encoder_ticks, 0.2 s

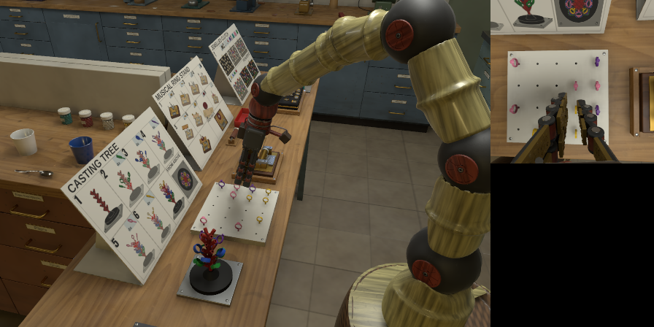R joints 38 2 29 96 14 46 -49, 496 -300 946, 21 5 -98, 4 -100 -5, 15. Torso joints 110. Base. Camera 281 589 1594, 19 -81 -55, -97 -23 0
2479,2069,2380,3142,2206,2569,1491,15,110,0,0,2048

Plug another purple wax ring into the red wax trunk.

2516,2080,2399,3140,2210,2512,1467,15,110,0,0,2048
